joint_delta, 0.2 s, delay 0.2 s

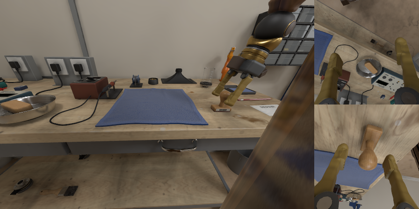R joints 166 32 -64 131 46 -29 -154, 208 -476 56, 26 24 -94, -68 74 -1, 68. L joints 156 -6 30 94 -9 -61 34, 429 41 237, 0 0 -100, 0 100 0, 100. Torso joints 400. Camera 150 -68 193, 60 -66 -45, -74 -67 1

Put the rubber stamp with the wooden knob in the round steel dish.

R499501499498499498500460
